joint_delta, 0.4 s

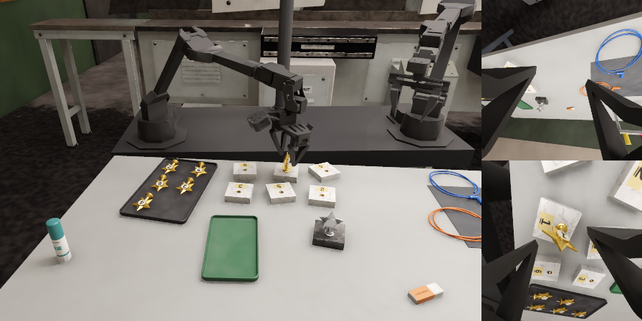R joints 54 36 62 -1 82 121, 368 -51 68, 0 -2 -100, 92 38 -1, 66. L joints 37 -24 125 -1 57 2, 302 288 160, 31 -22 -93, 58 81 0, 66. Camera 1206 -180 526, -87 0 -49, 1 100 0

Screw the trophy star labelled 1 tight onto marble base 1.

R500500501500495049500
